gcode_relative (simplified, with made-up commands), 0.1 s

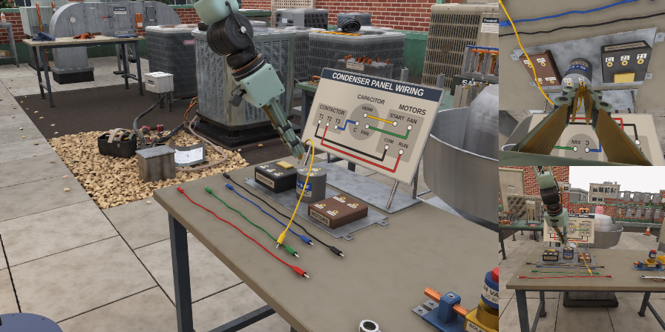R 832 -488 152, 46 -20 -87, 32 95 -5, 10. Base. Camera 105 -1343 535, 52 77 -36, 83 -56 -1

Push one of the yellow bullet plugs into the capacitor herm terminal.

G91 G1 X9.8 Y-6.9 Z-1.4 A-0.3 B-2.8 C3.2 S0.0
